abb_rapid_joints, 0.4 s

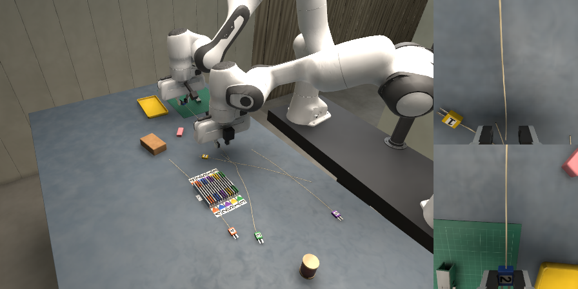R joints -11 17 0 120 0 43 -108, 631 -472 57, 0 0 -100, 99 13 0, 15. L joints 35 51 14 68 -12 63 -41, 608 -166 37, 0 0 -100, -100 -1 0, 27. Camera 997 544 642, -37 -71 -60, -89 46 0
T_ROB_R: MoveAbsJ [-11.4,17.4,0.4,119.8,-0.3,43.0,-108.3], vmax, fine, tool0;
T_ROB_R: g_MoveTo 15.0;
T_ROB_L: MoveAbsJ [34.8,50.9,13.7,68.0,-11.7,62.6,-40.5], vmax, fine, tool0;
T_ROB_L: g_MoveTo 27.1;

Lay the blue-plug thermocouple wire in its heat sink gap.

T_ROB_R: g_MoveTo 0.0;
T_ROB_L: MoveAbsJ [34.7,52.0,13.6,69.3,-12.2,59.9,-41.0], vmax, fine, tool0;
T_ROB_L: g_MoveTo 26.0;
